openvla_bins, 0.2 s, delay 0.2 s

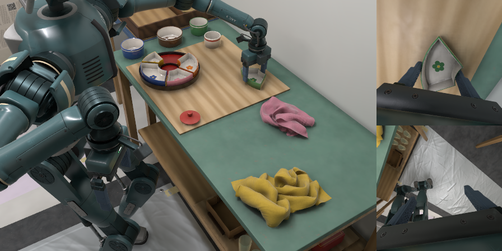R -153 122 855, 3 73 68, -23 67 -71, 110. L 265 -202 1615, 3 74 67, 87 -35 35, 76. Base. Camera 994, -3 -73 -68

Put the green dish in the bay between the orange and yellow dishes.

128 128 128 128 128 128 255 128 123 124 128 128 128 143 128 128 128
